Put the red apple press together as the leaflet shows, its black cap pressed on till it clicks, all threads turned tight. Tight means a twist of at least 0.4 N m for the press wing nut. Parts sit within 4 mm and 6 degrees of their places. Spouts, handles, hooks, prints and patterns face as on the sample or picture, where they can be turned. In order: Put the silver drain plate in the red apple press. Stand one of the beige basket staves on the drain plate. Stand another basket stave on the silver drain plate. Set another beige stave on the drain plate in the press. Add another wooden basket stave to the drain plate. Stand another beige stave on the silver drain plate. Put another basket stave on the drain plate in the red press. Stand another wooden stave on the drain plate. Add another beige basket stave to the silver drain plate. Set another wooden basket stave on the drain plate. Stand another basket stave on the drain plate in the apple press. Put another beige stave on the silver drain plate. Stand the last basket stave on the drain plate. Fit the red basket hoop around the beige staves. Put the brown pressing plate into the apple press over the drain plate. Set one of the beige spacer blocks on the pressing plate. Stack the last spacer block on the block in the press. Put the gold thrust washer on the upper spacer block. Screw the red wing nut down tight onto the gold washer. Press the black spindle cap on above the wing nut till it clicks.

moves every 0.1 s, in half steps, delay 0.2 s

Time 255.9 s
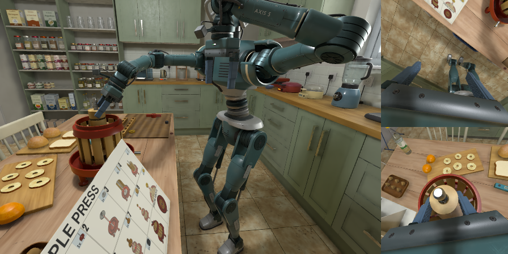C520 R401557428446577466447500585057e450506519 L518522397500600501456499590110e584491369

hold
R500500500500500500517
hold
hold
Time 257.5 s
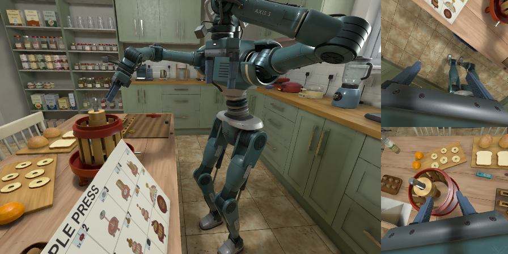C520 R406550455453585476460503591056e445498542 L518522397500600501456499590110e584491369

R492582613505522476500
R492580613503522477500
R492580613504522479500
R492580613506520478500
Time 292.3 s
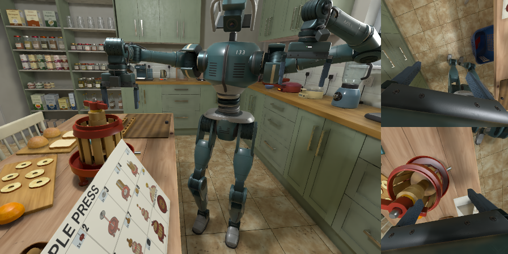C520 R427549423500600500600500498107e424499498 L588522408499600500409499541110e657491429

R418500490498496501500
R421500523498496501500
R431500548499496503500
R438502560500500504500
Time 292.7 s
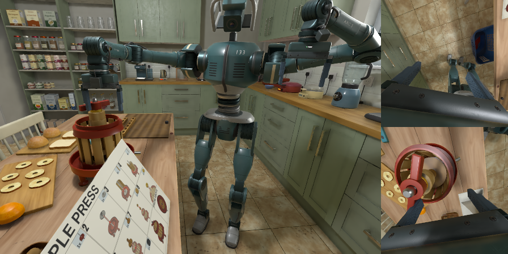C520 R415549419502600499600498503106e426500494 L589522408499600500409499541110e657491429

R446504566503506505460
R462508557506510503460
R478510538507510500460
R493508523506510499460
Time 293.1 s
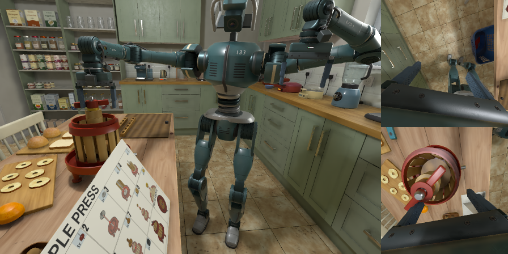C520 R406548426500600497600500507096e423500502 L588522407499600500409499541110e657491429

R504504519505510497460
R515502517505508497460
R514500515505506497460
R510500513503506498460
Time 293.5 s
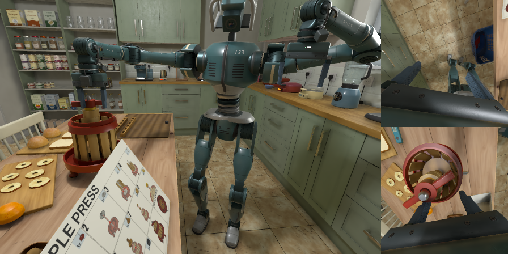C520 R402549428500600498600500505060e423500502 L587522407500600500409500541110e657491429

R500500516503508501460
R503500517503506498460
R508500518503506498466
hold
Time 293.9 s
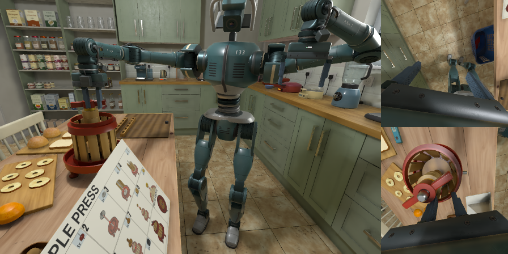C520 R402549427500600498600500505023e423500501 L588522407500600500409499541110e657491429

hold
hold
hold
R502500499
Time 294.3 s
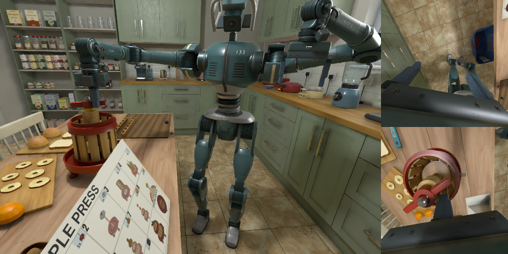C520 R403549429501600499600499503000e423500502 L588522408499600500409499541110e657491429

R501500497
hold
hold
hold
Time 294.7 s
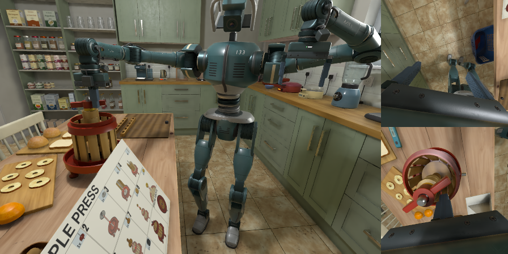C520 R403549429501600499600499503000e423500502 L588522408499600500409499541110e657491429

R500500500500528500500
R500502500500558500500
R500502500500570500500
R500500500498568501500e499492498
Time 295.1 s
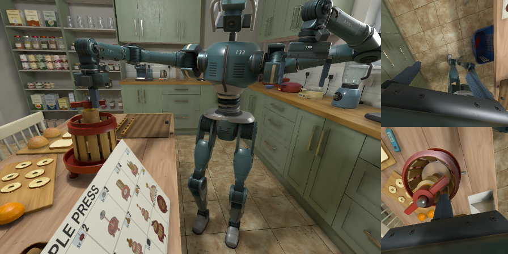C520 R403549429501600500598499482000e423500502 L588522408499600500409499541110e657491429

R500500500498552501500
R500500500500536500500
R500500500499530498500
R499500498499528498500
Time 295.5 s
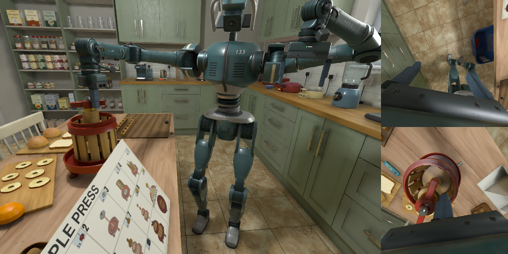C520 R403549429500600500584500445000e423499502 L588522408499600500409499541110e657491429

R500500500500528500500
R502500499500526500500
R500500500500526500500
R500500500500528500500
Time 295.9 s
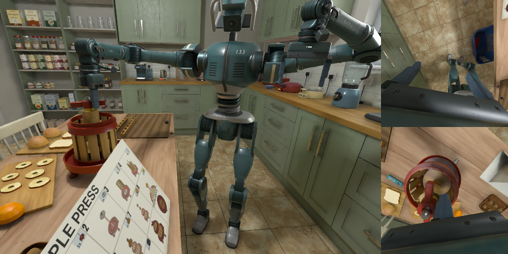C520 R403549429500600499569499427000e423499502 L588522408499600500409499541110e657491429

R500500500500528500500
R500500500498528501500
R500500500498528501500
R500500500500528500500
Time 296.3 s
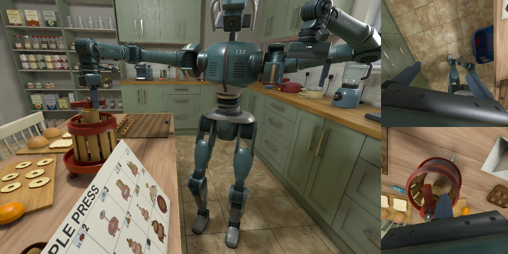C520 R403549429500600499554499416000e423499502 L588522408499600500409499541110e657491429

R500500500500528500500
R500500500500528500500
R500500500500528500500
R500500500500526500500
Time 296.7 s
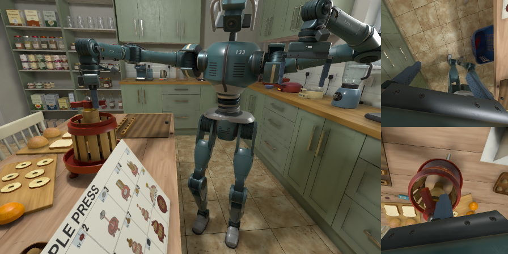C520 R403549429500600499533500405000e423499502 L588522408499600500409499541110e657491429

R500500500500526500500
R500500500500528500500
R500500500500528500500
R500500500500528500500
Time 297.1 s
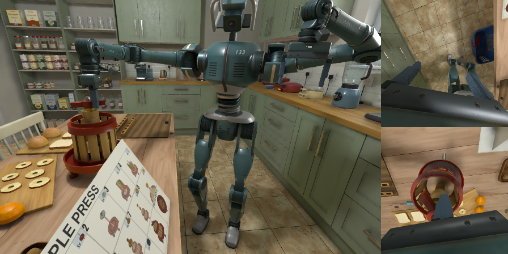C520 R403549429499600500515500401000e423499502 L588522408499600500409499541110e657491429

R500500500500528500500
R500502500500528500500
R500502500498528501500
R500500500498528501500
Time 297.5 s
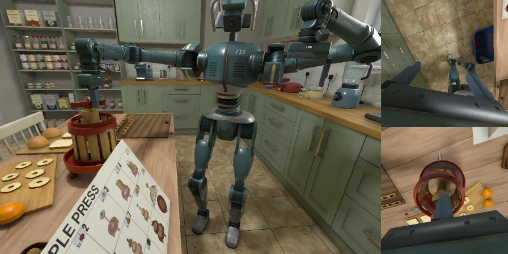C520 R403550429499600500494500400000e423500502 L588522408499600500409499541110e657491429

R498500501499526498500
R500500500499526498500e501492502
R500500500500528500500
R500498500500528500500
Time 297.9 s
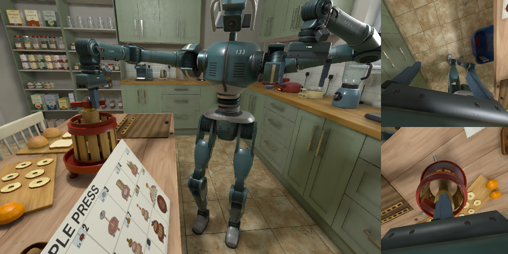C520 R403550429499600499471499404000e423499502 L588522408499600500409499541110e657491429

R500500500500528500500
R500502500500528500500
R500502500500528500500
R500500500500528500500
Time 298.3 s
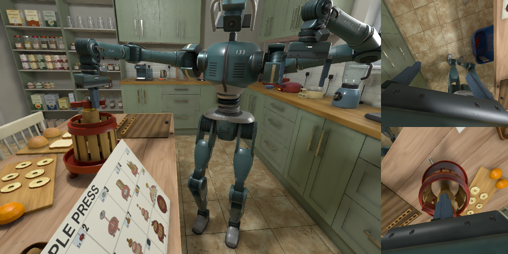C520 R403550429499600500454499411000e423499502 L588522408499600500409499541110e657491429

R500500500500528500500
R500500500500526500500
R500500500500526500500
R500500500500526500500
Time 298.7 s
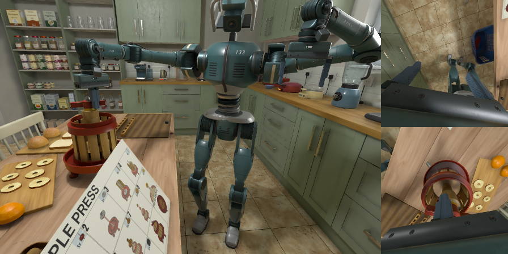C520 R403550429499600500437500422000e423499502 L588522408499600500409499541110e657491429

R500500500500516500500
R500500500500506500500
hold
hold
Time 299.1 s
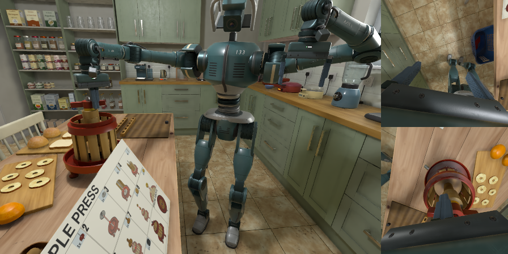C520 R403550429499600500428500431000e423499501 L588522408499600500409499541110e657491429

hold
hold
R499500503
hold
R499500503
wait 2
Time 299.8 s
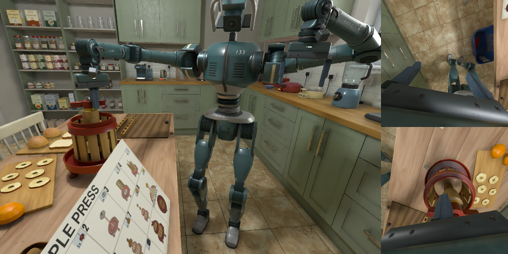C520 R403550429499600500428500431000e423499502 L588522408499600500409499541110e657491429

R500480500500500500540
R500458500500500500540
R500446500500498500540
R498450501500494500540
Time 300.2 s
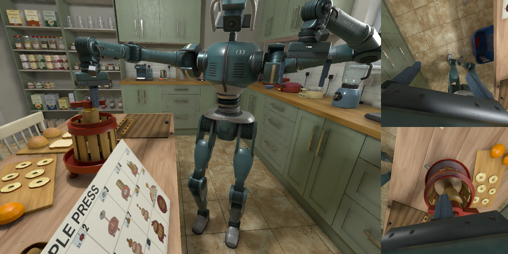C520 R403545429499600500428500431006e423497502 L588522408499600500409499541110e657491429

R492468502500480500540
R487488505500466500532
R484498509502454499500
R483500510502448499500
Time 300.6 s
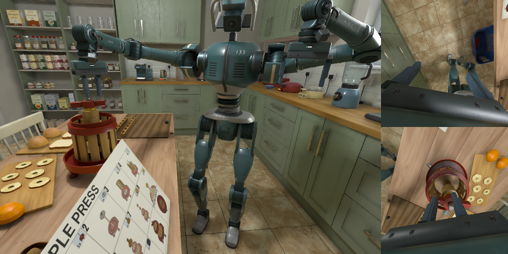C520 R401538430500600500441500419047e424495501 L588522408499600500409499541110e657491429

R483502510500446500500
R481502511500446500500
R481502511501444502500
R483500510503446501500
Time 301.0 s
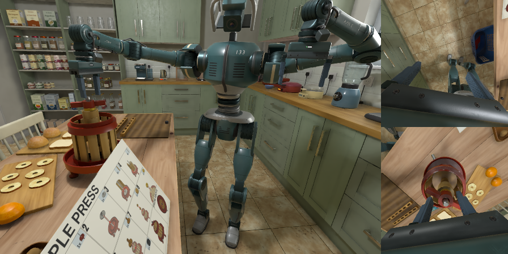C520 R398538432500600500473500404056e423495502 L588522408499600500409499541110e657491429

R486500508502452499500
R488500507500460500500
R491500505500474500500
R495500503500486500500
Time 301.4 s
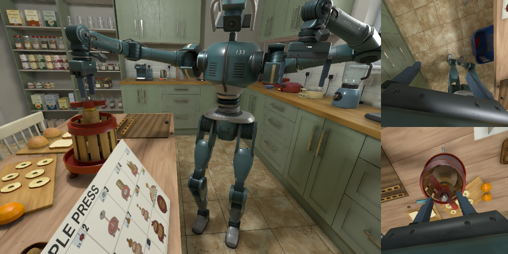C520 R394538434500600500511500401056e423496503 L588522408499600500409499541110e657491429

R498500501500494500500
hold
hold
R499520498
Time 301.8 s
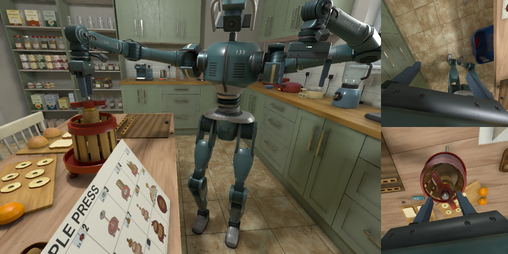C520 R394538435500600500516500401056e423496503 L588522408499600500409499541110e657491429

R499540498
R499548498
R500542500
R500528500
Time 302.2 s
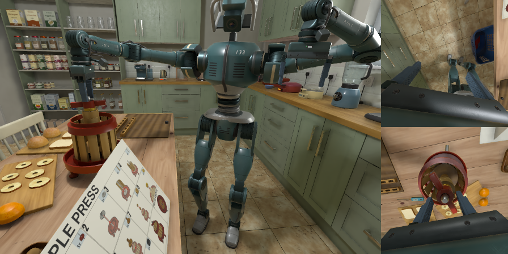C520 R394545434500600500515500401056e422498504 L588522408499600500409499541110e657491429

R500514500
hold
hold
R500500500500498500460
